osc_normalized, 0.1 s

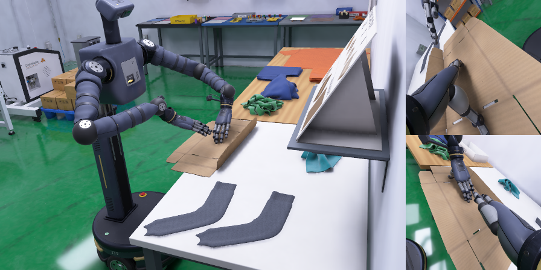R 435 -108 878, -9 22 -97, 85 53 4, 30, tips 56 104 75, 27 144 97, 4 154 102, -18 145 97, -40 123 85. L 528 102 793, 10 3 -99, 6 100 4, 96, tips 16 37 105, 15 -137 97, 3 -149 102, -17 -140 103, -39 -123 85. Base. Camera 1114 -1431 1575, -37 82 -42, 92 38 -8

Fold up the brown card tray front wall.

[-0.097, -0.007, -0.035, 0.013, -0.003, 0.050, 0.37, 0.000, 0.000, 0.000, 0.000, 0.000, 0.000, 0.000, 0.000, 0.000, 0.000, 0.000, 0.000, 0.000, 0.000, 0.000, -0.004, -0.003, -0.005, 0.006, 0.020, -0.001, -1.00, 0.000, 0.000, 0.000, 0.000, 0.000, 0.000, 0.000, 0.000, 0.000, 0.006, 0.012, 0.006, 0.000, 0.000, 0.000, 0.000, 0.000, 0.000]
